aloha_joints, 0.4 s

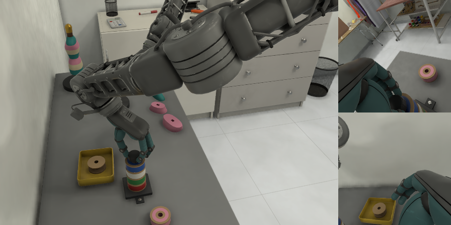R joints -7 62 -48 126 -17 -32 118, 364 -155 201, 16 63 -76, 97 -24 0, 68, tips 15 5 125, 24 88 125, 6 88 125, -10 40 66. L joints 63 4 -105 59 90 -96 -155, 417 48 133, 1 -1 -100, 83 -56 1, 23, tips 17 -27 124, 24 -64 125, 7 -67 125, -10 -42 56. Torso joints 578. Base. Camera 517 650 702, -26 -77 -58, -95 31 0
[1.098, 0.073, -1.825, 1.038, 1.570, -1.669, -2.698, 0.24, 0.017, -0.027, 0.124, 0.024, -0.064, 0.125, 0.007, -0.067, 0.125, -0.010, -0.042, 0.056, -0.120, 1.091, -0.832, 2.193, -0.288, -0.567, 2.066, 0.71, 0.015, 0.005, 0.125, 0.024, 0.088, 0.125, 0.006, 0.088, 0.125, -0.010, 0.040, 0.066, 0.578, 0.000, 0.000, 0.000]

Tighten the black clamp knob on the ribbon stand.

[1.102, 0.062, -1.841, 1.048, 1.539, -1.684, -2.739, 0.09, 0.016, -0.040, 0.120, 0.023, -0.059, 0.123, 0.006, -0.060, 0.123, -0.010, -0.043, 0.055, -0.120, 1.091, -0.832, 2.194, -0.288, -0.567, 2.067, 0.71, 0.015, 0.005, 0.124, 0.024, 0.089, 0.125, 0.006, 0.089, 0.125, -0.010, 0.040, 0.065, 0.577, 0.000, 0.000, 0.000]
